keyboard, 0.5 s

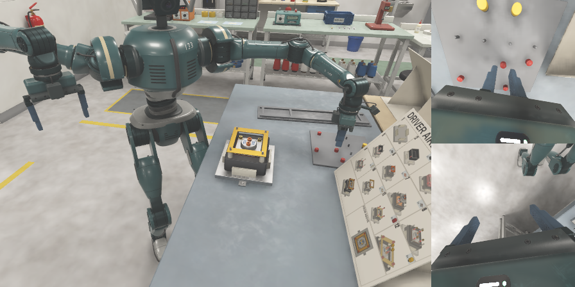R -423 369 671, 0 100 0, 79 0 62, 110. L 459 549 840, 0 100 -1, -33 -1 -94, 26. Base. Camera 604, 0 56 83, 100 -1 0

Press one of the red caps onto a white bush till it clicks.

L> f27
